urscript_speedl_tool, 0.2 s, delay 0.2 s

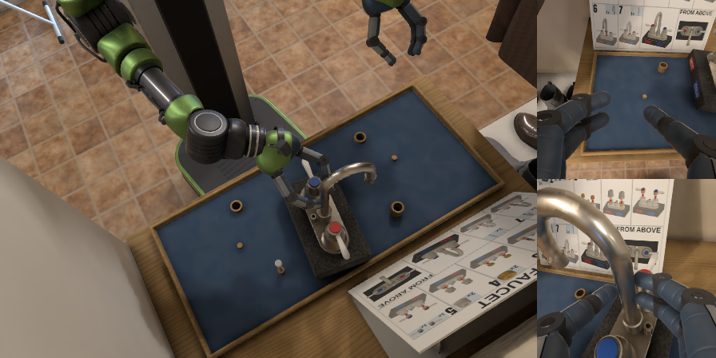R 12 746 316, 67 43 -60, -68 4 -74, 17, tips 0 -19 144, 12 15 147, -12 16 147. L 188 704 601, 31 64 -70, -92 0 -40, 33, tips 0 26 146, 12 -24 147, -12 -24 146. Base. Camera 914, -10 90 43, 99 12 0

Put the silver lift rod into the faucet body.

speedl(in_tool([0.014, 0.001, -0.082, 0.00, 0.00, 0.00]), a=5) # right
rq_move(221) # right
set_thumb([0.000, 0.009, 0.001]) # right
set_index([0.000, 0.009, 0.001]) # right
set_middle([0.000, 0.009, 0.001]) # right
speedl(in_tool([0.000, 0.000, 0.000, 0.00, 0.00, 0.00]), a=5) # left
rq_move(188) # left
set_thumb([0.000, 0.000, 0.000]) # left
set_index([0.000, 0.000, 0.000]) # left
set_middle([0.000, 0.000, 0.000]) # left
set_base([0.000, 0.000, 0.00])
